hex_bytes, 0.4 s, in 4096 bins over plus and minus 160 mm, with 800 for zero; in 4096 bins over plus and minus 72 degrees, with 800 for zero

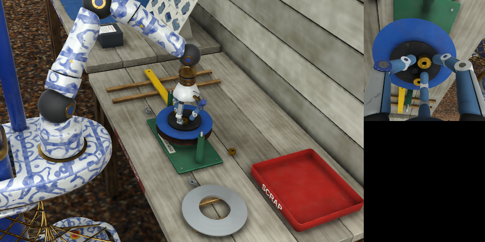R 63 920 1230, 0 100 0, -99 0 -12, 38, tips 0 -27 146, 23 13 147, -23 13 147. Base. Camera 1063, 4 61 79, 100 -6 0

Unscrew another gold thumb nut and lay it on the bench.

8067FF85B800800800BC2800800800800800800800800800800800800
